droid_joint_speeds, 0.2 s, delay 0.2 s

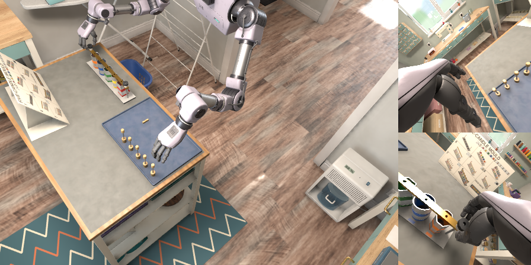R joints 13 36 91 42 -67 -12, 536 -468 134, -1 -2 -100, 98 21 -1, 35, tips 15 22 124, 23 72 125, 5 72 125, -11 40 66, -27 38 59. L joints 32 28 98 28 -92 4, 592 425 292, 0 0 -100, -100 0 0, 96, tips 15 12 123, 26 -105 124, 5 -106 125, -16 -106 122, -40 -102 103. Torso joints 784. Base. Camera 930 944 1292, -40 -42 -82, -80 59 9

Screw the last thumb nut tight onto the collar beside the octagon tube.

[0.98, -0.20, -1.31, 0.37, -1.22, -2.35, 0.64, 0.000, 0.000, 0.000, 0.000, 0.000, 0.000, 0.000, -0.005, 0.000, 0.000, 0.000, 0.000, 0.000, 0.000, 0.000, 0.00, 0.00, 0.00, 0.00, 0.00, 0.00, 0.00, 0.000, 0.000, 0.000, 0.000, 0.000, 0.000, 0.000, 0.000, 0.000, 0.000, 0.000, 0.000, 0.000, 0.000, 0.000, 0.000, 0.000, 0.000, 0.00]
